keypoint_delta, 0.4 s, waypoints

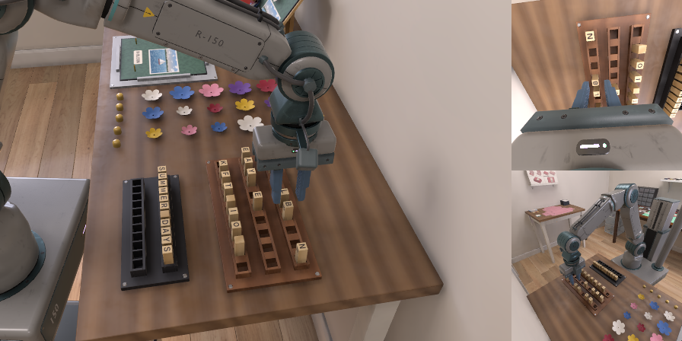R 65 531 524, 0 100 -1, -98 0 -18, 28. Camera 611, 2 68 73, 100 -3 0

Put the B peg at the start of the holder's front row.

R502537502502500500502500500
